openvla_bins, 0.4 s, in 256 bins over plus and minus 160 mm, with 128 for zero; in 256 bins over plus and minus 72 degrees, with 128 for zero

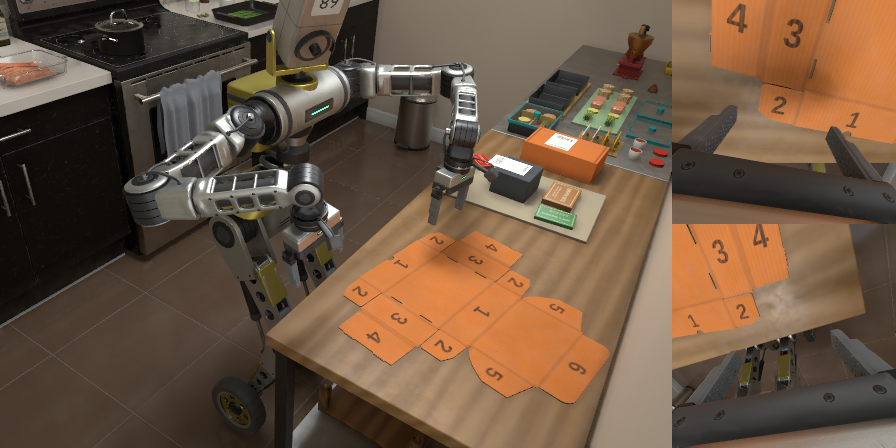R -38 78 1137, 7 70 71, -69 55 -47, 110. L 275 -30 1407, -10 85 52, -68 32 -66, 110. Base. Camera 1684, 7 -83 -56

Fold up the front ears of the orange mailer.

169 129 161 129 126 130 255 128 128 128 128 128 128 255 128 128 128
